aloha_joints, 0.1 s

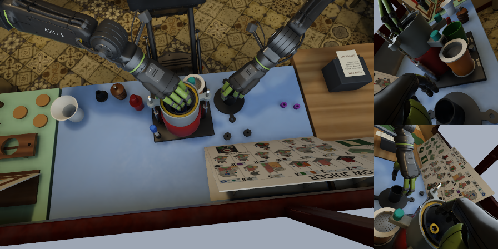R joints 115 38 -111 112 95 -37 25, 447 -20 976, -3 12 -99, 61 79 8, 96, tips 15 -10 124, 22 98 126, 3 108 125, -12 96 122, -27 99 105. L joints 95 67 -106 116 100 -44 -22, 418 200 866, 0 0 -100, -44 90 0, 69, tips 14 -5 124, 23 -88 126, 6 -89 125, -10 -41 66, -21 -39 60. Torso joints 352. Base. Camera 722 1 1513, -29 2 -96, 13 99 -2
[1.666, 1.171, -1.849, 2.027, 1.750, -0.769, -0.377, 0.71, 0.014, -0.005, 0.124, 0.023, -0.088, 0.126, 0.006, -0.089, 0.125, -0.010, -0.041, 0.066, -0.021, -0.039, 0.060, 2.005, 0.660, -1.933, 1.962, 1.664, -0.653, 0.431, 1.00, 0.015, -0.010, 0.124, 0.022, 0.098, 0.126, 0.003, 0.108, 0.125, -0.012, 0.096, 0.122, -0.027, 0.099, 0.105, 0.352, 0.000, 0.000, 0.000]

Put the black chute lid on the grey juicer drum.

[1.665, 1.171, -1.849, 2.026, 1.750, -0.769, -0.377, 0.71, 0.015, -0.005, 0.124, 0.023, -0.089, 0.126, 0.006, -0.089, 0.125, -0.010, -0.041, 0.066, -0.021, -0.039, 0.060, 2.028, 0.663, -1.897, 1.948, 1.720, -0.697, 0.403, 0.99, 0.015, -0.008, 0.124, 0.021, 0.100, 0.126, 0.004, 0.103, 0.126, -0.012, 0.102, 0.122, -0.028, 0.101, 0.105, 0.352, 0.000, 0.000, 0.000]
